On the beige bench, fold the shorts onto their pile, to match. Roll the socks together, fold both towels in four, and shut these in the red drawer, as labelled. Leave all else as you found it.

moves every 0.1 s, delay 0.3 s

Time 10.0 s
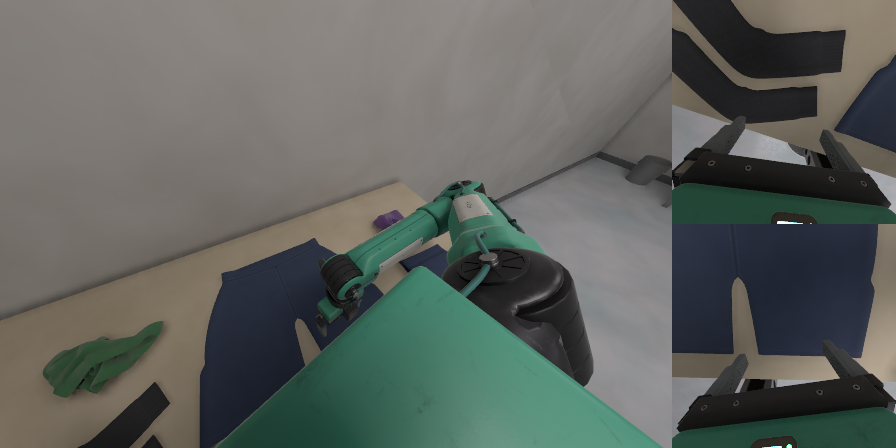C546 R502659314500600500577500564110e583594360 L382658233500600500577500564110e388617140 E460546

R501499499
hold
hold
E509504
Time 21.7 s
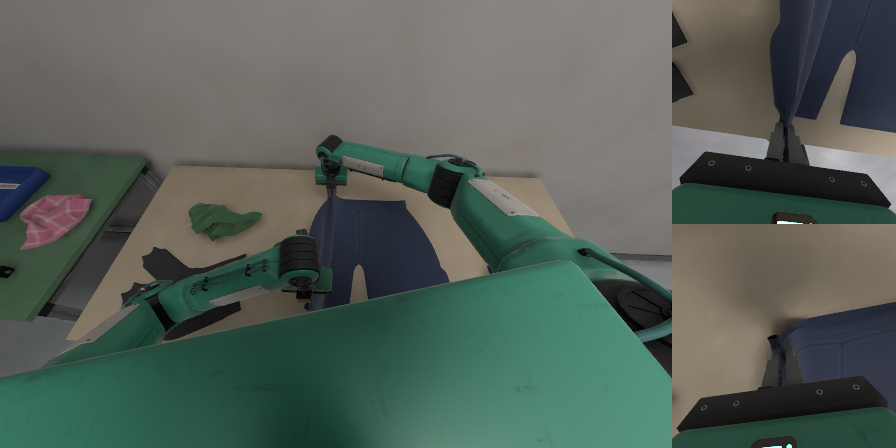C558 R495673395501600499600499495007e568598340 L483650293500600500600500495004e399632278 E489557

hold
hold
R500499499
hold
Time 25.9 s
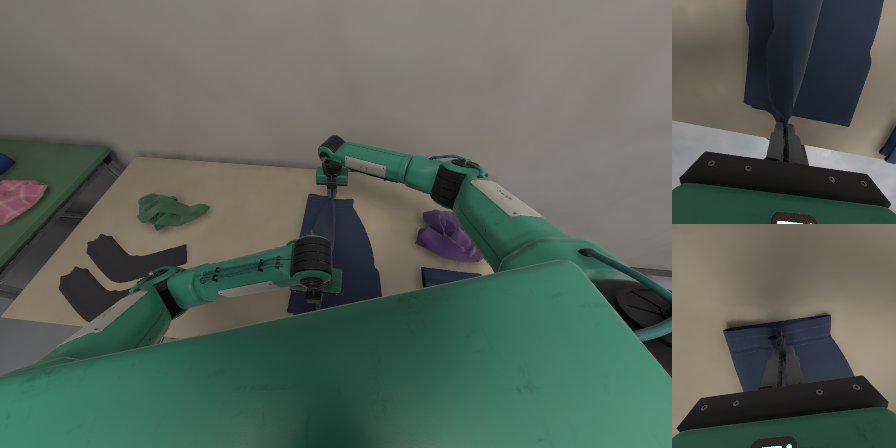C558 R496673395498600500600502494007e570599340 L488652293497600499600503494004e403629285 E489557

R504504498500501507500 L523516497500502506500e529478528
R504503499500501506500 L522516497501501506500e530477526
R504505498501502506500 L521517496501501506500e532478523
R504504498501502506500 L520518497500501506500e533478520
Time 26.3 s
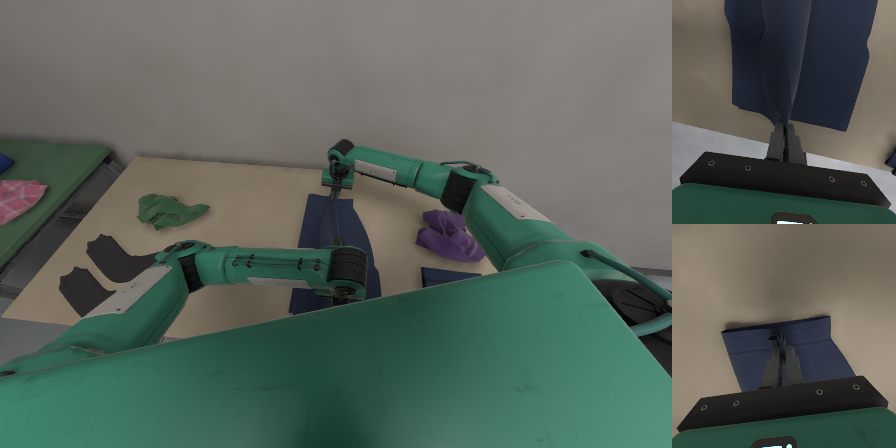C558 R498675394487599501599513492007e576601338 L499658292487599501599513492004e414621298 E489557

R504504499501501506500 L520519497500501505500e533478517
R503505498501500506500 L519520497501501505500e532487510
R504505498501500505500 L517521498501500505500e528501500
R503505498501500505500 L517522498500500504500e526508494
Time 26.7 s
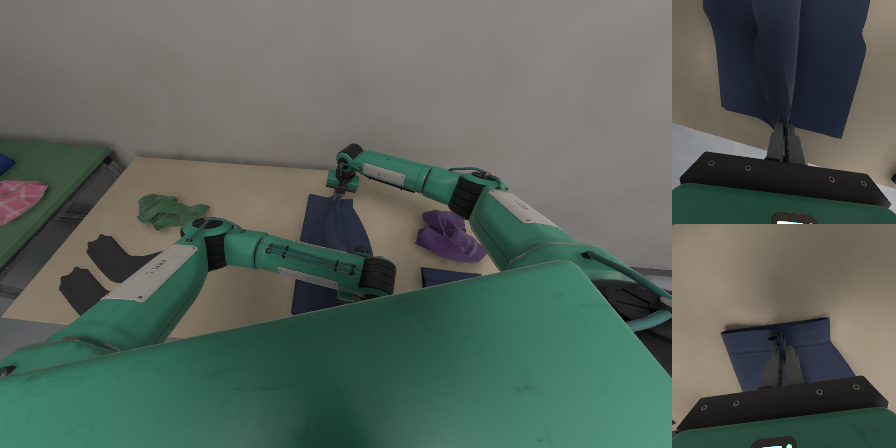C558 R499677394478598502597522490007e581604335 L509667291478597502597522490004e429611309 E489557

R502506498501500505500 L517523497500500504500e525509492
R503506498501500504500 L515523497501500504500
R502504498500500504500 L512518498501500503500
R501503498500500503500 L508513499500500502500
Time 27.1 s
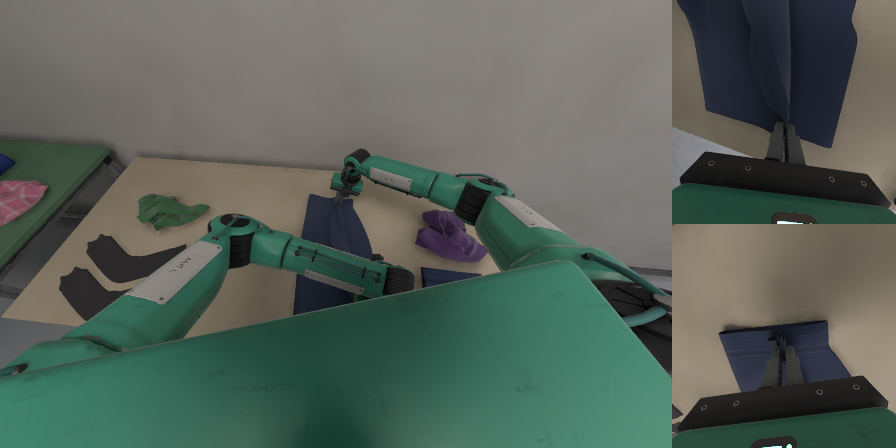C558 R501680394470595503595530491007e586606332 L516677290470595503595530490004e443610310 E489557

L503506499500500501500
hold
L499500498
hold
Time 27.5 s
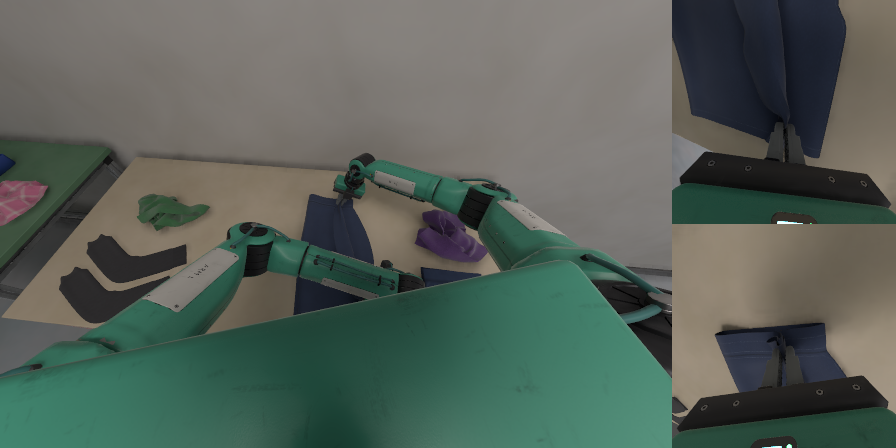C558 R502683393466594503593534491007e588608330 L521685290466594503593534490004e451613306 E489557

R499499499500500500507 L500500499500500500510
R499498499500500499500 L500498499500500498500
R499497499500500497521 L499497498500500497521
R499496498500500496500 L498497499500500496500
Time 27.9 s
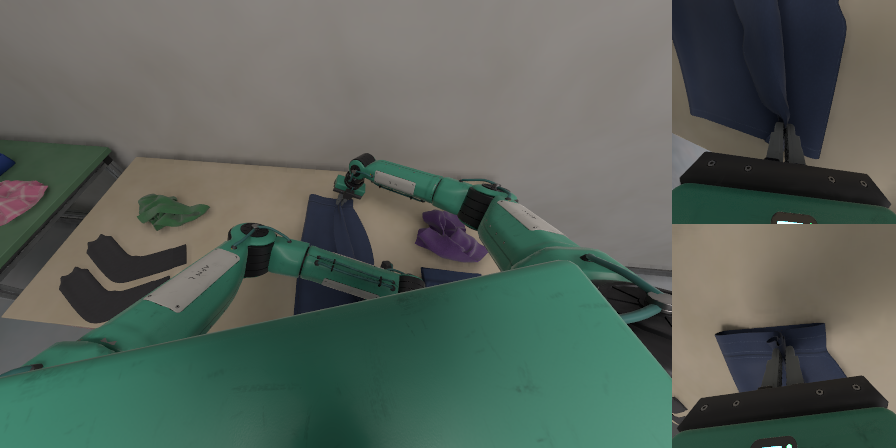C558 R502683393466594503593534491007e588608330 L521685290466594504593535490004e452613306 E489557

R499496498500500496500 L499497499499500496500
L500497499
hold
R500499499
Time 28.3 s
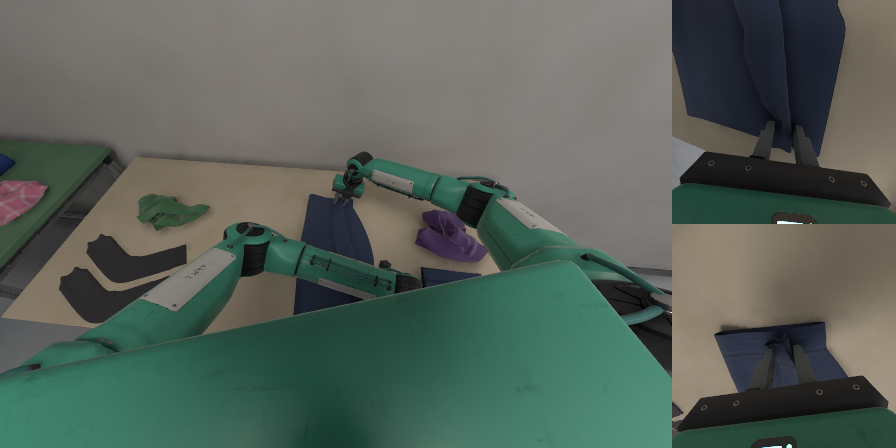C558 R502682393470595503595530491028e587607331 L521684290470595503595530490028e450613306 E489557

hold
hold
hold
hold
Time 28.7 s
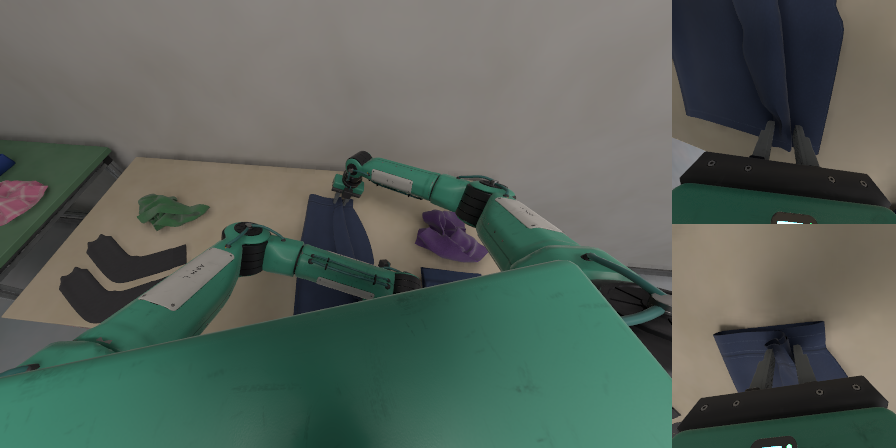C558 R502682393471596503595529491028e586607332 L521684290471596503595529490028e449613307 E489557

L499500499
L498500499
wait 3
R506499498500500498500 L507499498500500498500
R514499497500500496500 L515499498500500496500
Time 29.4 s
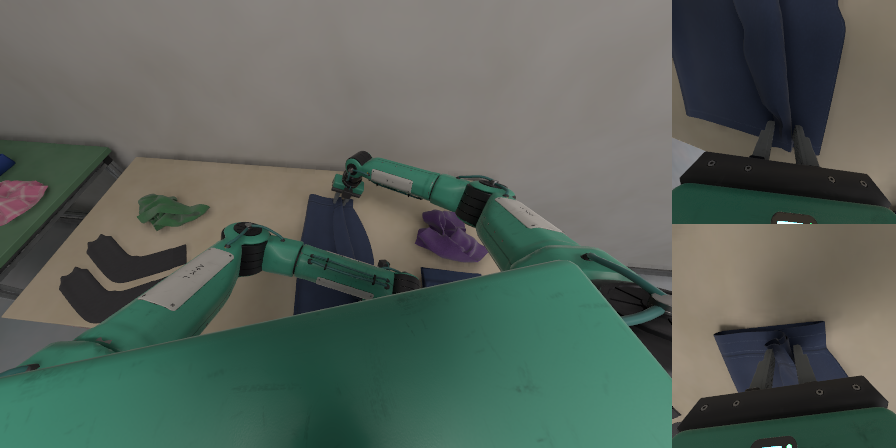C558 R502682393471596503595529491028e586607332 L521684290471596503595529490028e448613307 E489557

R520499497499500493500 L521499497500499493500
R523499496499501492500 L525499496500499492500e508501498
R523499496499501491500 L523499496499500491500
R522499496499500491500 L520498497499500491500
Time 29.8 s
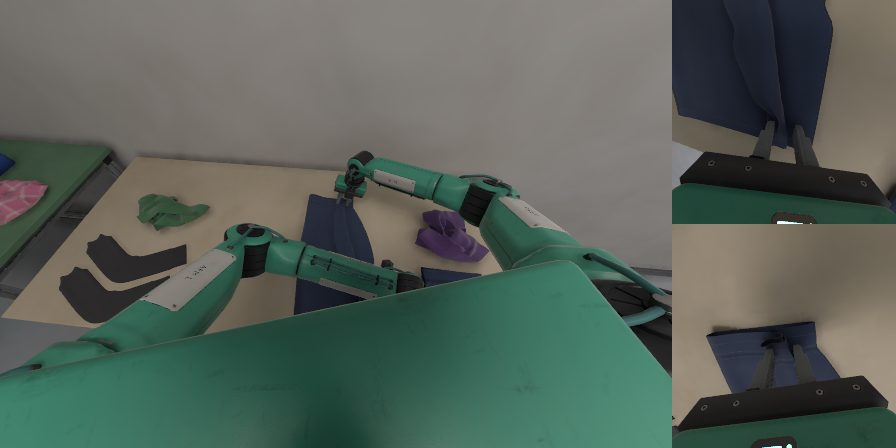C558 R505682393474596503596527491028e588606332 L524684290474596503596527490028e450614306 E489557

R517498496499499492500 L514497498500500492500
R515497495499500493503 L509495499500500493503
R513492495500500494500 L506491500499500494500
R511486495500500495500 L505485501499500495500
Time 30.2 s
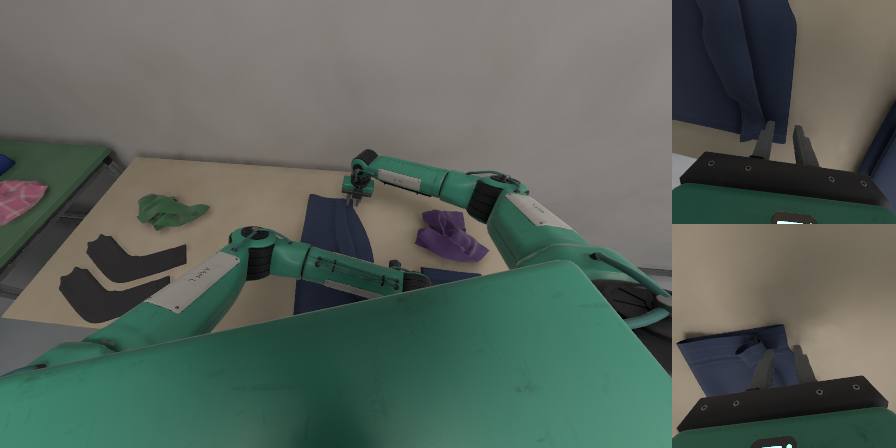C558 R516682392488599501599513490028e591603332 L535683289487599501599513491028e452615305 E489557

R509480494499500496500 L504479503500500496500
R508477493499500496500 L503475503500500496500
R505480495500500497500 L502478503500500497500e496490507
R502486496500500498503 L500485502500500498503
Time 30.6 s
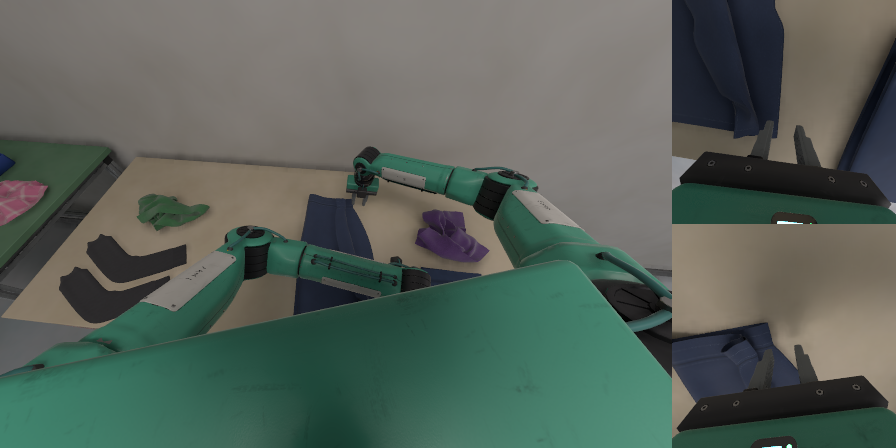C558 R522678390496600501599504490031e594600333 L538678289496600500599504491031e450615305 E489557

R501493497 L500492500
hold
hold
hold
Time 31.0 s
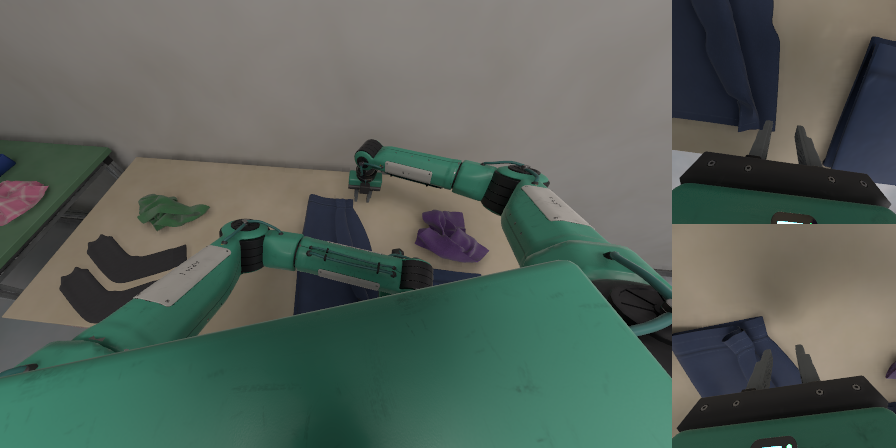C558 R524671388500600500599501489034e597597333 L539671291500600500600500491034e449612308 E489557

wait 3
R496499498500504499503 L496499501500504500503
R492499496500509499509 L492500502500507500509
R488499495500513500500 L487500504500510500500
R486499494500516500507 L484500505500512500516
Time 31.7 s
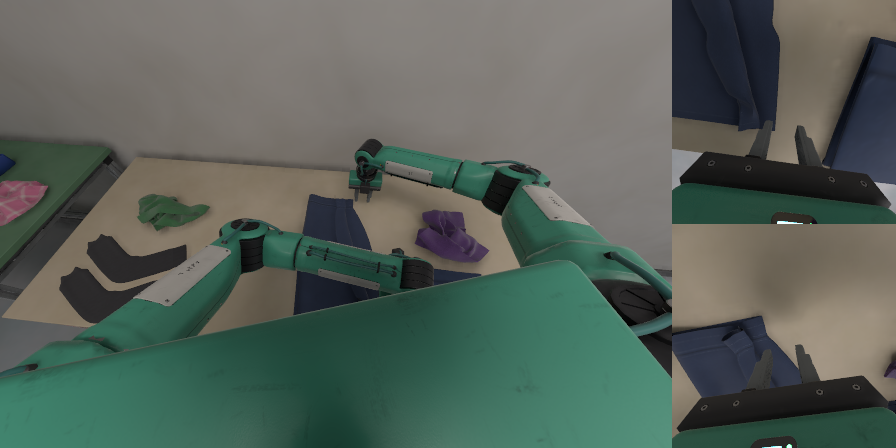C558 R524671388500600500599500489034e597596333 L539671291500600500599500490034e449611308 E489557

R485500493500517500500 L484501505500513500500
R485500492500517500506 L484501505500514500506
R486500492500517500500 L484501505500513500500
R485501493500518500507 L484502506500513500507
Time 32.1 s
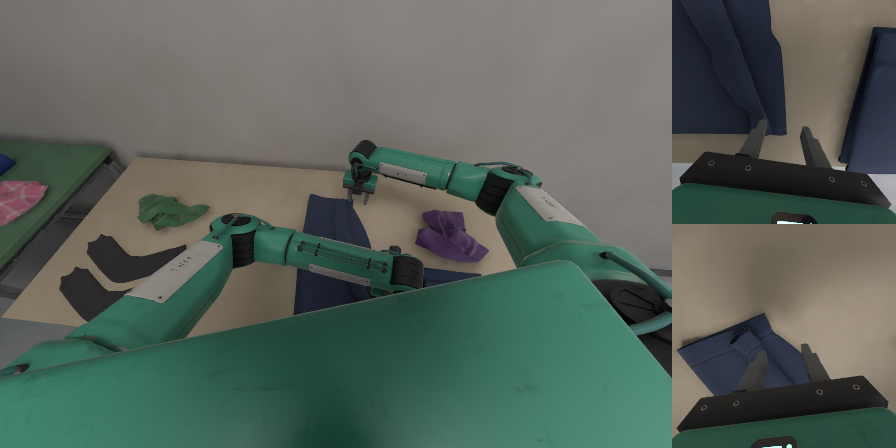C558 R519671386500600500595500468050e594598334 L534671293500600500597500474050e444609310 E489557

R485501493500518499500 L484502506500514500500e486489507
R486501492500517499506 L484503506500513500506
R485502492501517500500 L485503506500513500500
R486502492501517500506 L484503505500513500506
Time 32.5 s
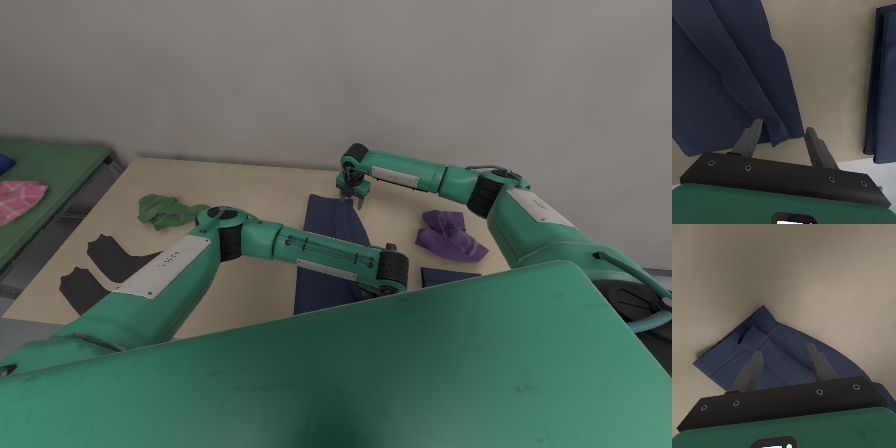C558 R513672383500600500583500444063e591601334 L527672296500600500589500454063e438606312 E489557

R486502492500517500500 L485504506500513500500
R485502492500517500507 L485504507500513500507
R486503492500517500500 L484504506500513500500
R486504491500518500506e487512497 L484505506500513500506
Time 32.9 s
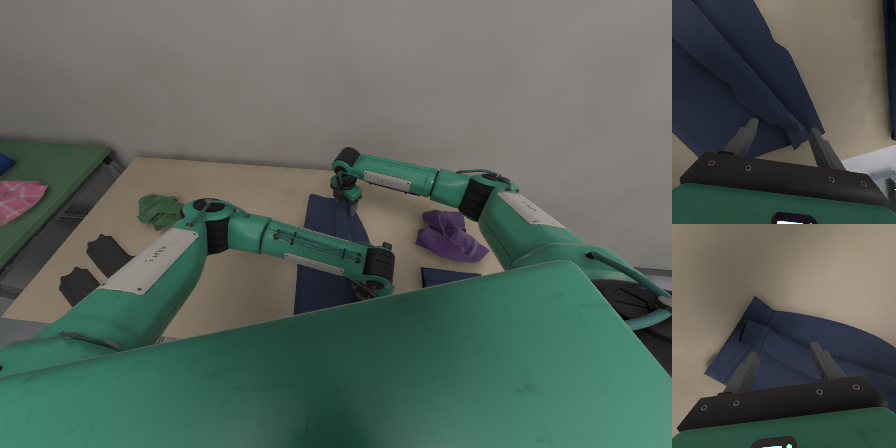C558 R507673380500600500565500424075e587603334 L520673299500600500578500437075e432602314 E489557

R486504491500517499500 L484505507500513500500
R486504492500517499506 L485505507500514500506
R485506492501517500500 L485507507500513500500e489491502
R486509491501517500505 L485510507500512500505e489493501
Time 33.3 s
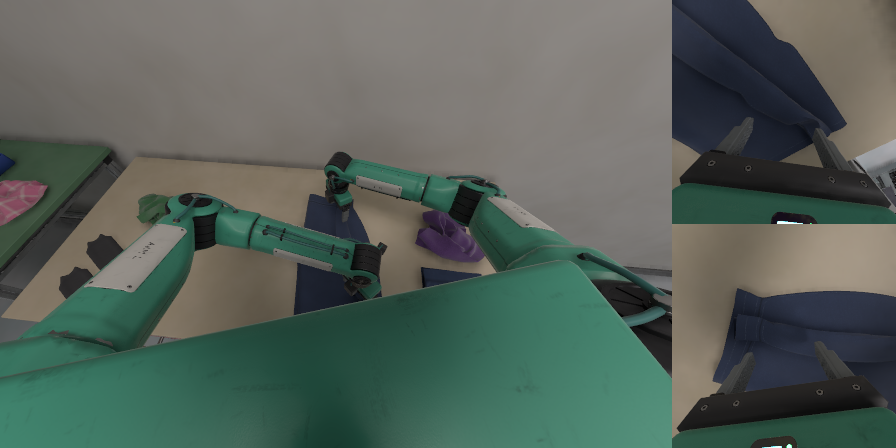C558 R501674377500600499542499409088e582607333 L514676303500600500564500423088e426599315 E489557

R486512491500517500500 L485514507500513500500e489496500
R487515491500517500500 L485516507500512500500e490498499
R489512492500513500500 L488512506501509500500
R493508495501509500500 L492508503501507500500
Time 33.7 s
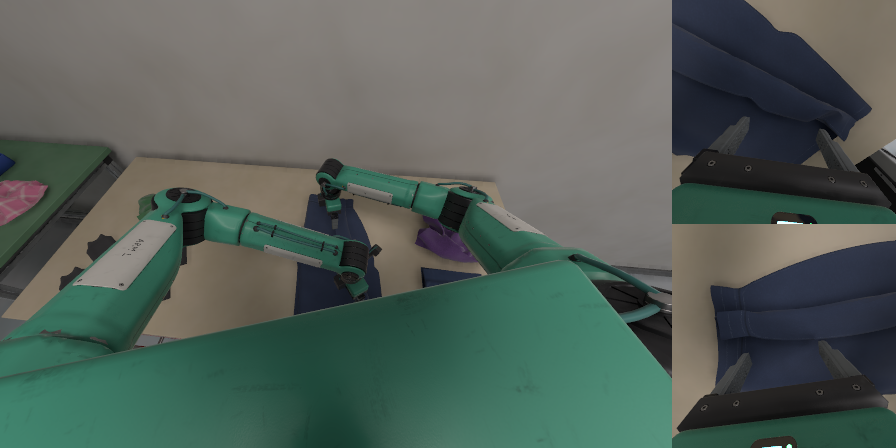C558 R494678374501600500517500401099e577611331 L507680306500600500547500412099e421596316 E489557

R496504497501505500500 L496504501
R499500498500501500503 L499501500500501500503
hold
hold
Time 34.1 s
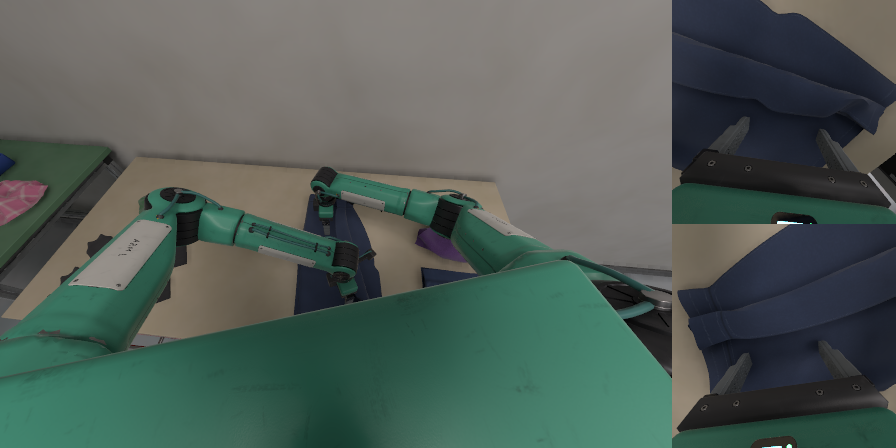C558 R491684371500600500499500400099e573616329 L503685309500600500534500406099e418595316 E489557

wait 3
R500500499
L500500499
R499501499
L500501499
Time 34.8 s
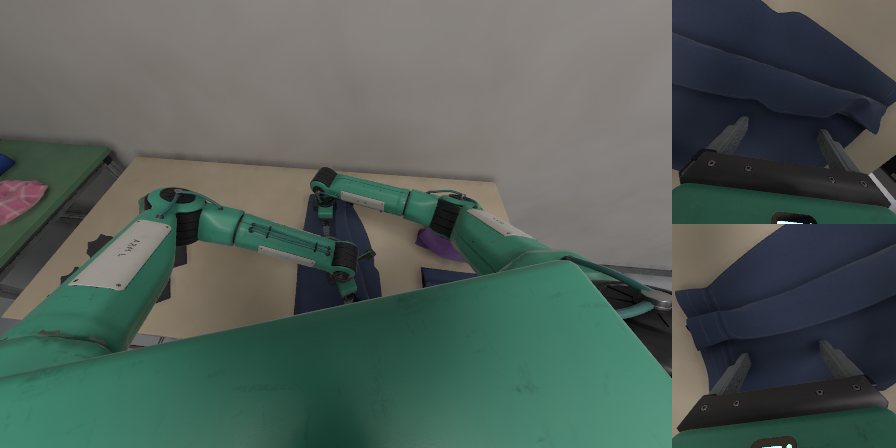C558 R490683371500600500499500400102e572616329 L503685309500600500534500406102e418595316 E489557

R500500499
R500500499
R500501499 L499500499
L499501499
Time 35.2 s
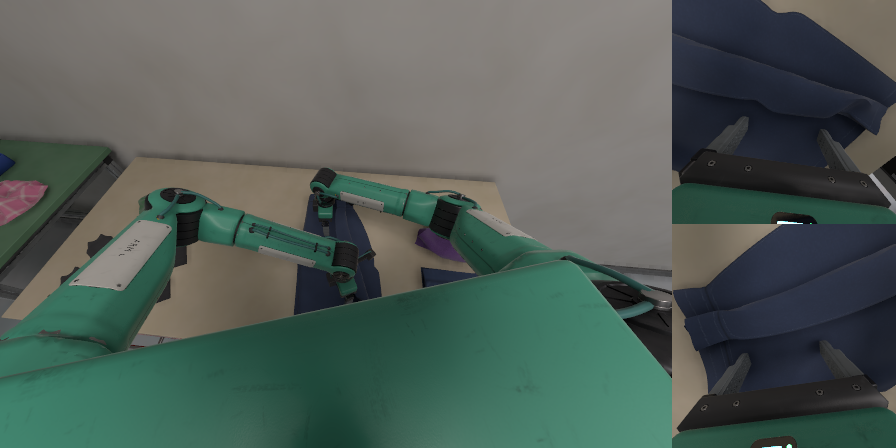C558 R490684371500600500499500400102e572616329 L503686309500600500534500406102e418596316 E489557

R500500499
R500500499 L500500499
R500501499 L500500499
hold
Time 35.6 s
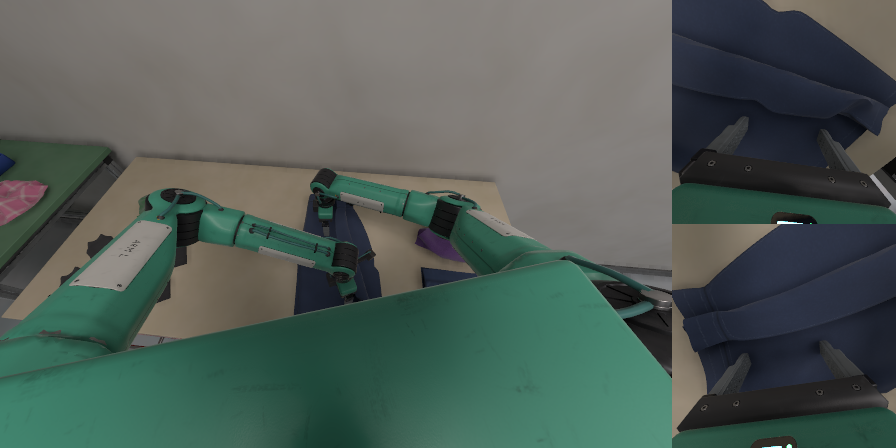C558 R490685371500600500499500400102e572616329 L503686309500600500534500406102e418596315 E489557

L500500499
hold
hold
L499499499500500500497
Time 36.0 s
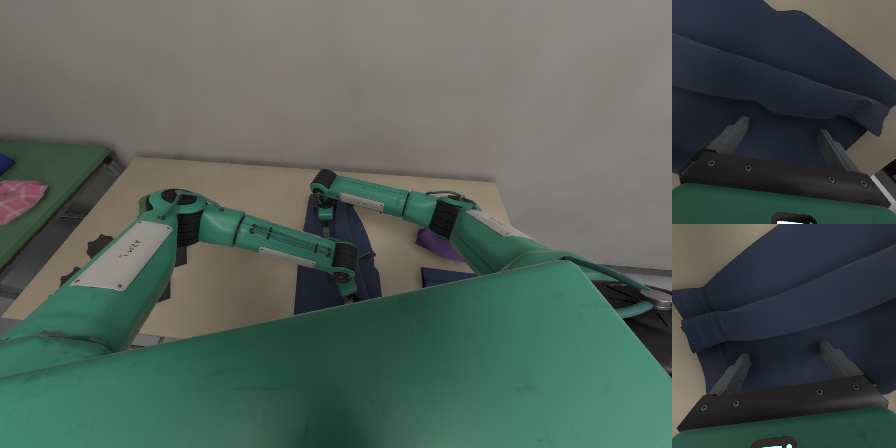C558 R490685371500600500499500400102e572616329 L503686309500600500534500406102e418596315 E489557

R502499499 L501499499500500500509
R505498500 L505498500
R508498500 L509498501
R511497500 L512498501
R513498500500499500500 L514499501500501499500
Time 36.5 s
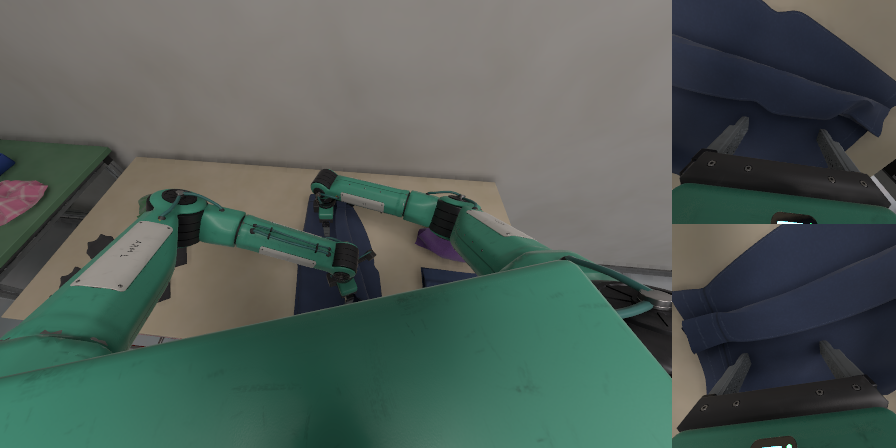C558 R491685371500600500499500400102e572616329 L503686309500600500534500406101e418596315 E489557

R514499500500498500500 L514499501
R514499500500497500500 L514499501500502500500
R513499500500496500497 L513499501500502500500
R514499500500496500500 L513499501500502500500
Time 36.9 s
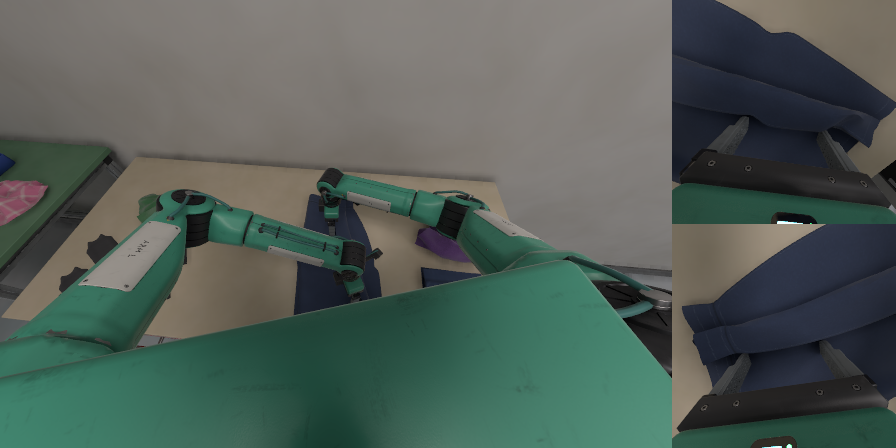C558 R496685372500600500500500400102e576616328 L508686310500600500534500406101e422597316 E489557

R514499501500497500500 L514499501500502500500
R514499501500497500500 L514499502501502500500
R513499501500497500500 L514499501
R512499500500497500500 L511499500500501500500
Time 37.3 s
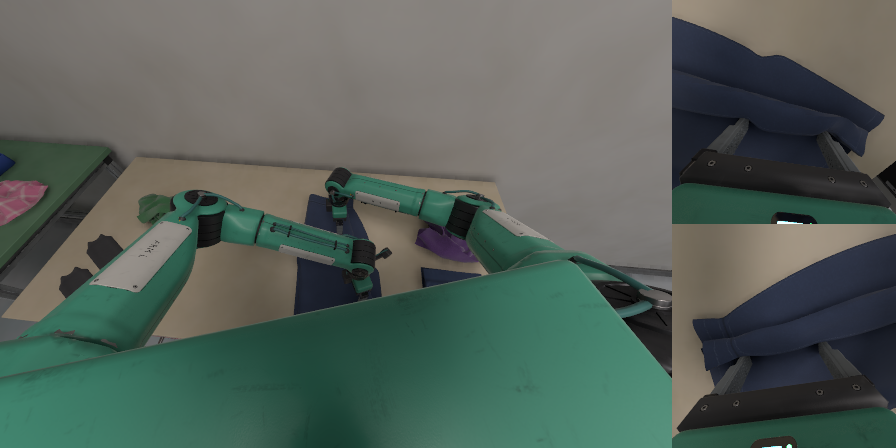C558 R502685372500600500505500400099e582615328 L515686311500600499531500405101e428598316 E489557

R509499500500498500503 L508499500
R505499500 L505499500500501499500
R501499499 Le503497502
hold
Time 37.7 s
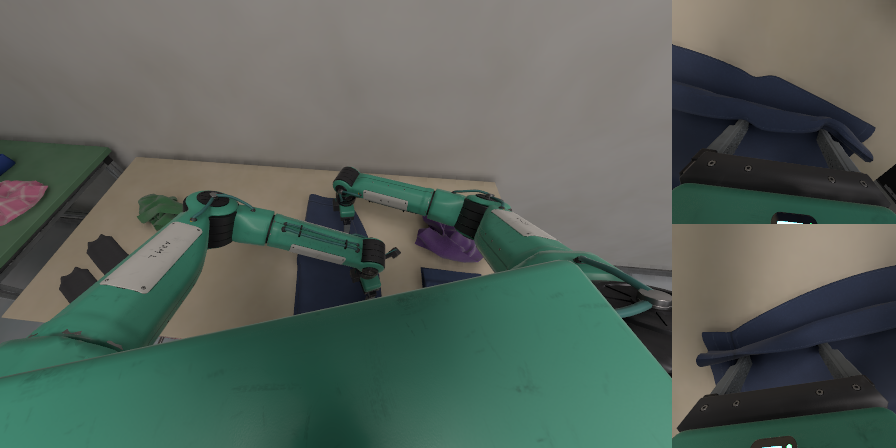C558 R508685373500600500510500400099e587613327 L520686312500600500529500404101e434598316 E489557

hold
hold
hold
hold
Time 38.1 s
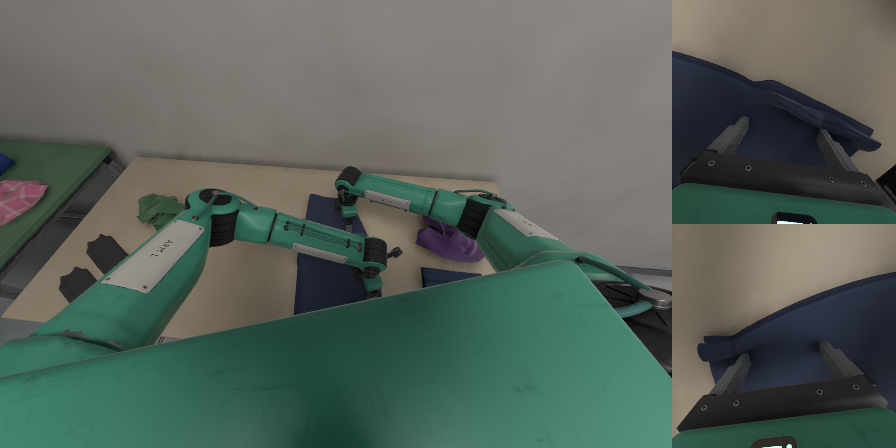C558 R509685373500600500510500401102e588613327 L521686312500600500528500404101e435597317 E489557

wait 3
R501498499 L503499499500501500500
R502497499 L507499499
R503496500501499500500 L511499500500502500500
R504495500 L513499501501503501500
R505495499 L515499500501503500500
R505496499 L514499500500503500500
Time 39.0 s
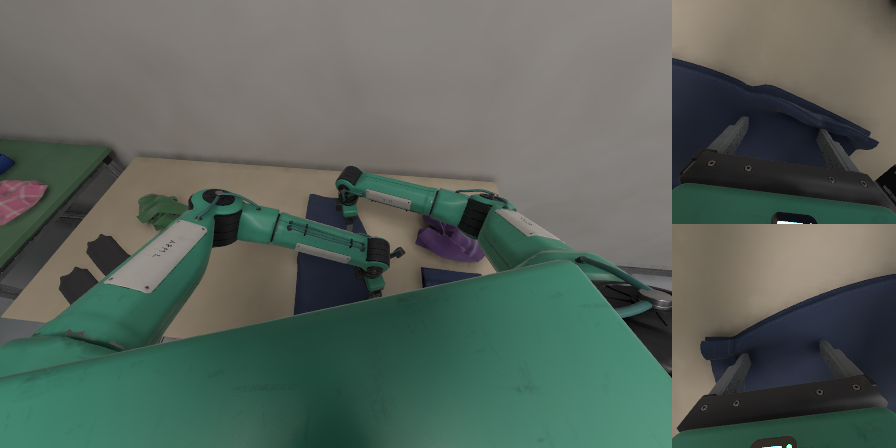C558 R510684373500600500510500401102e589613327 L524686312500600500527499404101e437598317 E489557

R504496500 L511498500500503500500
R502497500 L507498500
R501498499 L503499499
hold
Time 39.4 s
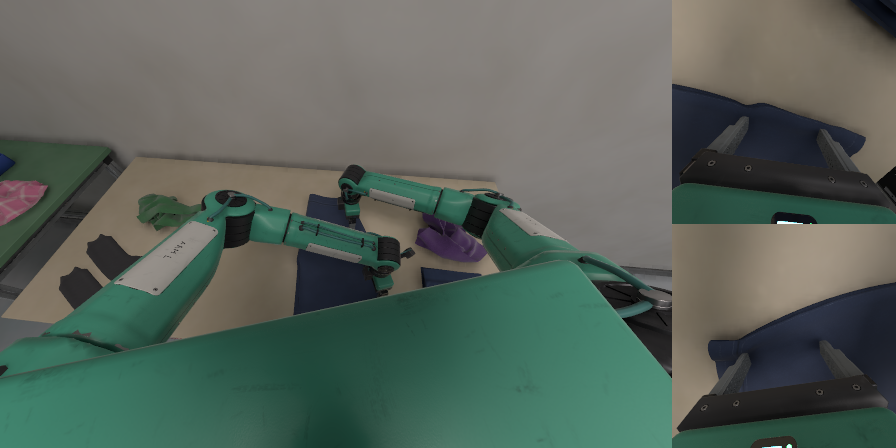C558 R512683373500600500511500401102e591612327 L530685312500600500522500402101e443598316 E489557

L500499499
hold
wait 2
R503490498 L498488499500502500500
R508480498500501500497 L497477500500503500497
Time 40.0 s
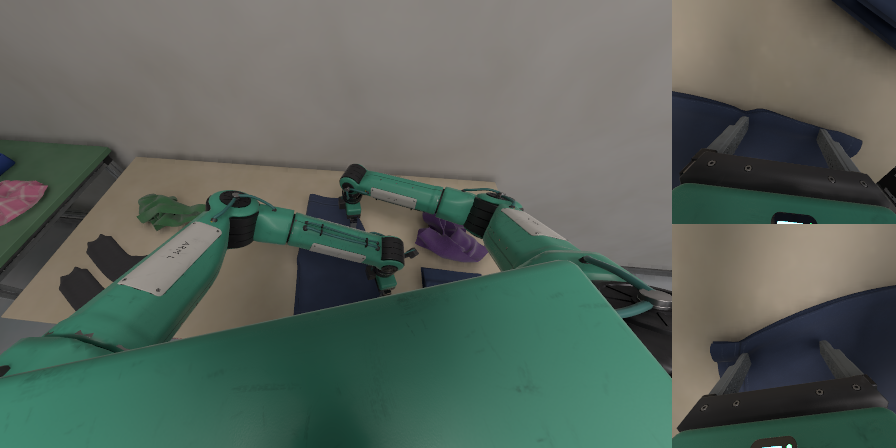C558 R512682374500600500511500401102e592612326 L532685313500600500521500402101e445598316 E489557

R513475498500503500497 L495471501500504500500
R516474497500504500496 L492470503500506500497e490479509
R519477495500504500500 L485474506500507500500
R520480493500505500495 L478478508500507500495
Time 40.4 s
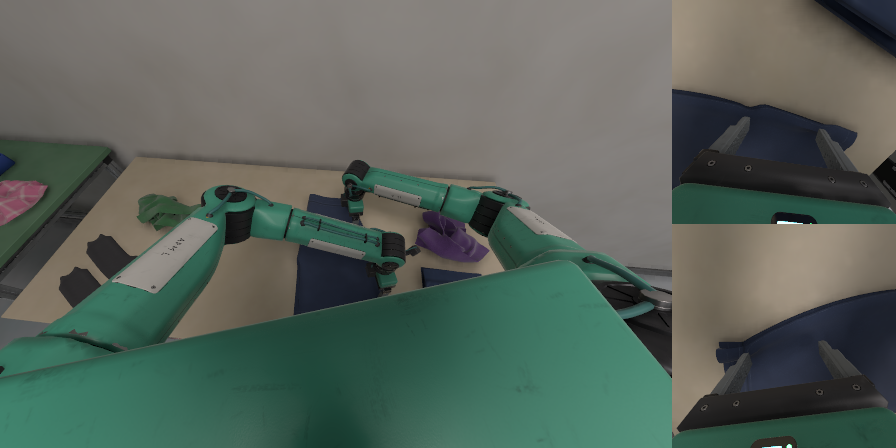C558 R515677373500600500510500400099e594610327 L531679313500600500518500402098e444595317 E489557

R519483490499505500500 L470481510500506500500
R519484488499504500495 L463483513500506500495
R519486487500504499500 L459486515500507500500
R519488485500505499495 L457488516500507500495
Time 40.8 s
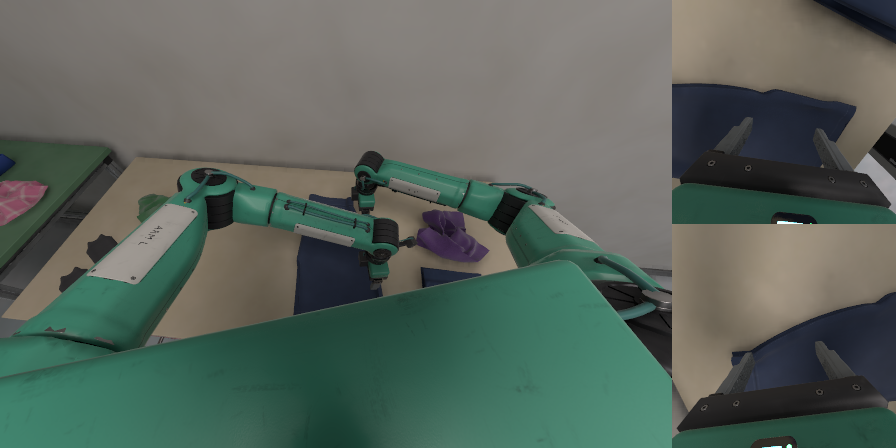C558 R524667371500600501503501400090e603606325 L523668316500600500508500400090e437587321 E489557

R517490483500505500500 L455490516500507500500e459482497
R514492482500504500496 L455492515500507500496
R509495481500504500500 L457495514500506500500
R506498478500503500496 L459497514500504500496
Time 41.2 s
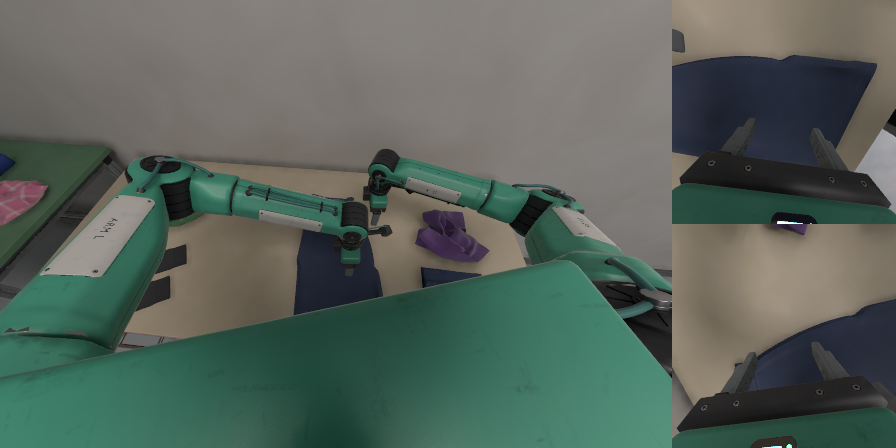C558 R532662365500600500496500400080e613602321 L505662323500600500498500400080e419580321 E489557

R504499472 L460499513
R502499465499501499496 L460500512500501501496
R501499459 L461499511e470491488
R499499456500500500500 L462499511e473491488
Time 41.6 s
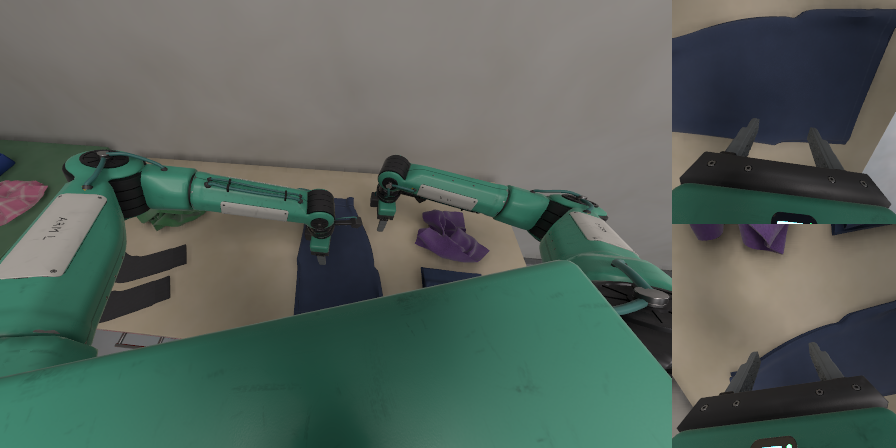C558 R536660356499600501491501400072e620601316 L487660330501600500490500401072e402574318 E489557

R498499462 L469499508e478494489
R498499473 L478499505e485497492
R499499486 L489500502e493499496
L497500500e498500499
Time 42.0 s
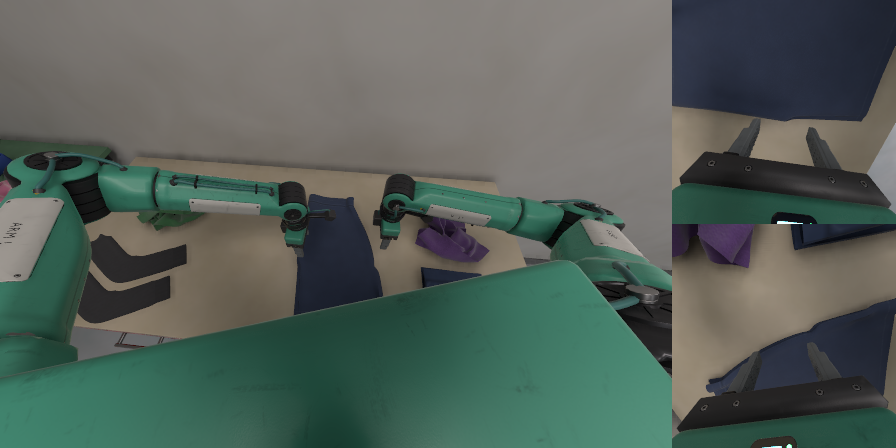C558 R537660339500600501490500400068e625601311 L470660335500600500489500401068e389571313 E489557

Le502500501
hold
R499499499
hold
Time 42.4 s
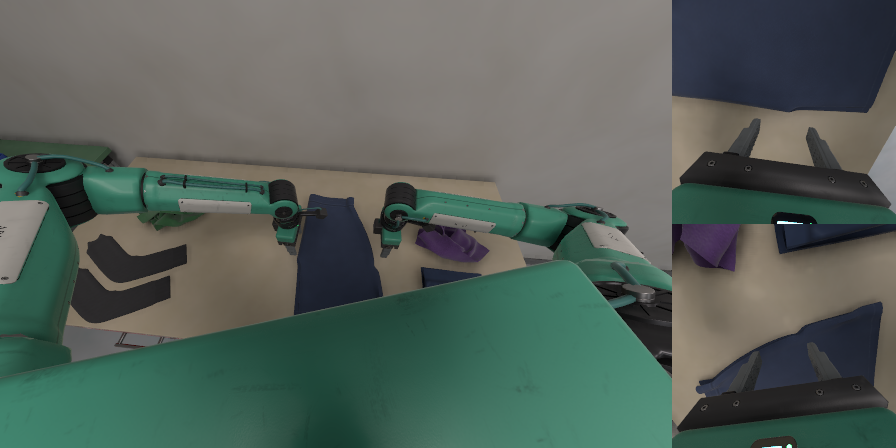C558 R537660334500600500490500400068e626602309 L466660337500600500489500401068e385570310 E489557

hold
R499500498
hold
R499499499
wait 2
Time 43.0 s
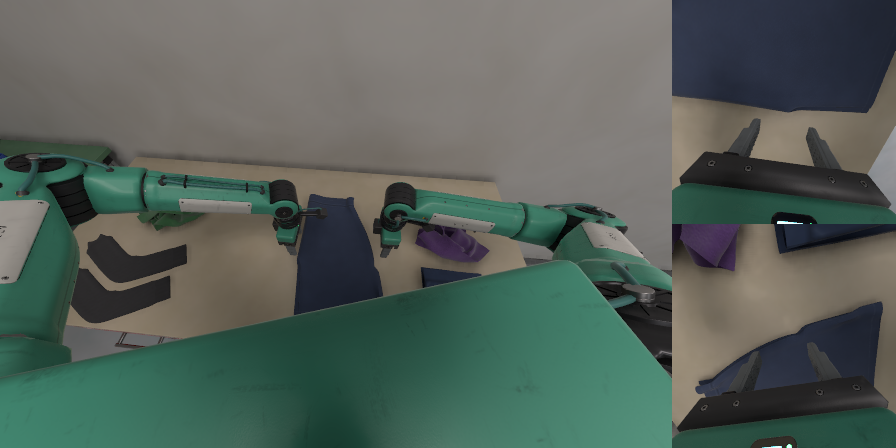C558 R536661334500600500490500400068e626602309 L466660336500600500489500401068e385570311 E489557

R492504498 L502505500
R484510497 L505512502
R479517497 L506519503
R478522497 L507524502500499499500
R481524497 L506527502
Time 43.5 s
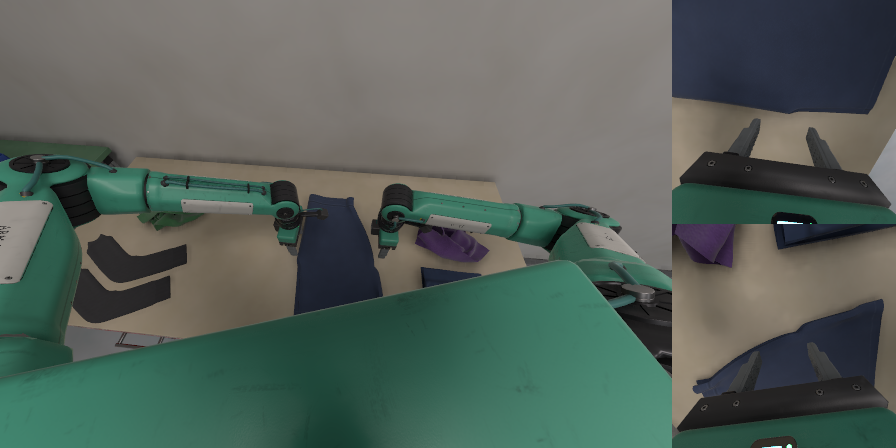C558 R534662334500600500490500400068e624603310 L467662337500600500489500401068e385570311 E489557

R486525497 L505527501
R492528497 L503528500e511517501
R497528498 L501527499e509515500
R499522500 L500522499e508513500
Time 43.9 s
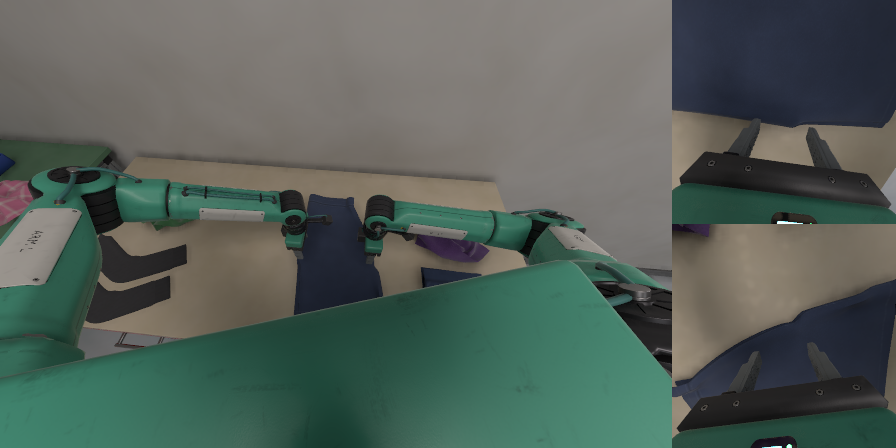C558 R526672333500600500490500400068e617610311 L470673338500600500490500400068e390577312 E489557

R499515499 L499515499
R499507499 L499507498
R500501499 L499501499500500500497
L500499499500500500496
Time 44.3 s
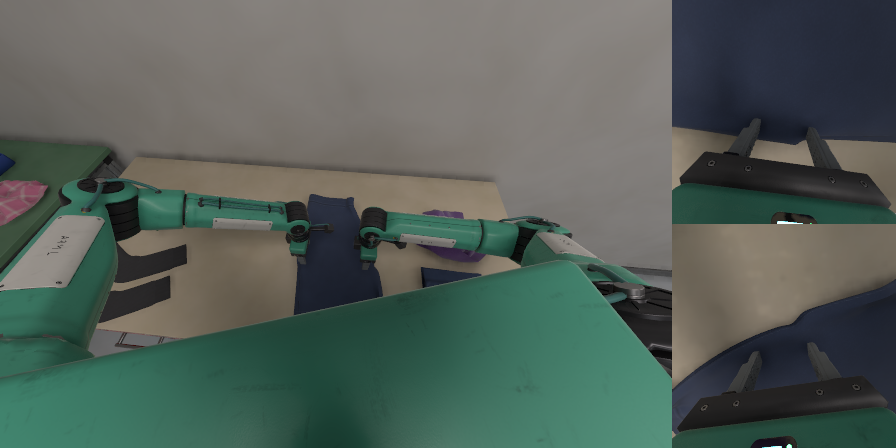C558 R524683333500600500490500400068e613615310 L470684338500600500490500400068e394584312 E489557

L500499499
hold
hold
hold
hold
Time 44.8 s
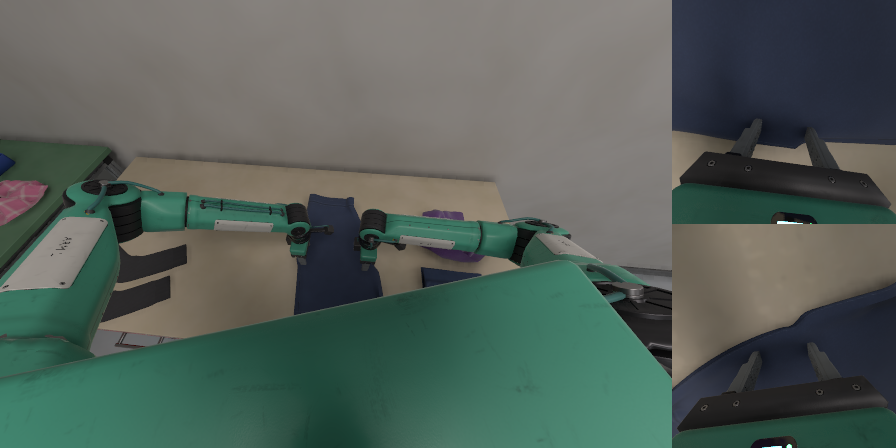C558 R524685333500600500490500400068e613616309 L470686338500600500490500400064e394585312 E489557

L500499499500500500503
R500499500
L499499499500500500497
R500499499
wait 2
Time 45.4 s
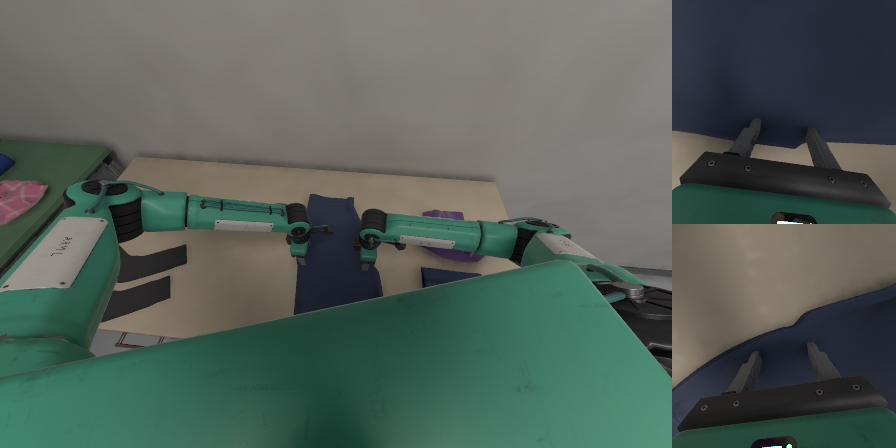C558 R524684333500600500490500400068e613616309 L470686338500600500490500400064e394585312 E489557

hold
L500500499
R500501499 L500502499500500500503
R500502499 L500503499
R499503499 L500502499500500500497
R499502499 L500502499
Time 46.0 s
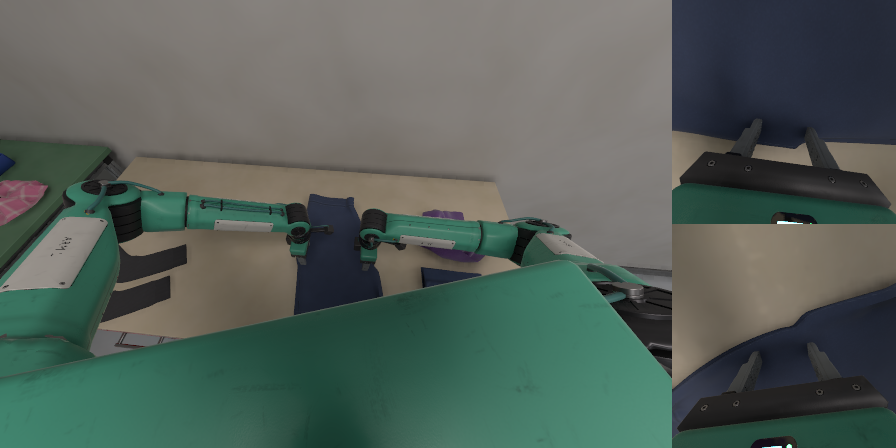C558 R524685333500600500490500400068e613615309 L470686338500600500490500400065e394585312 E489557

R499502499500500500497 L500503499
R500502499
R500502499
R500503499 L499502499
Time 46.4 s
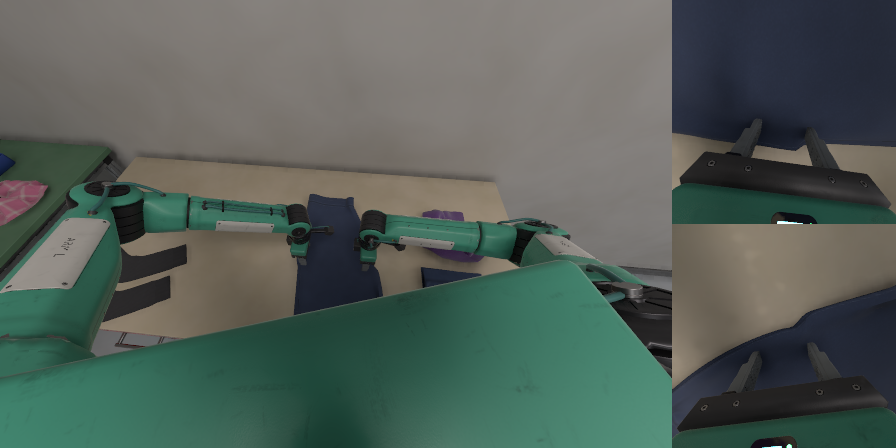C558 R524686333500600500490500400068e613616309 L470687339500600500490500400064e395586312 E489557

L499502499500500500503
hold
R500502499
hold
